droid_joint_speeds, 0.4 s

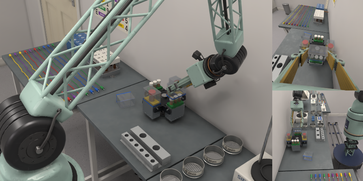R joints 1 44 116 70 49 27, 721 223 191, 0 71 -71, 100 0 0, 75. Torso joints 156. Camera -90 -620 913, 48 69 -54, 82 -57 1

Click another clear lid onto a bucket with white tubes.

[0.00, 0.04, 0.00, 0.03, -0.01, -0.05, 0.63, 0.000]
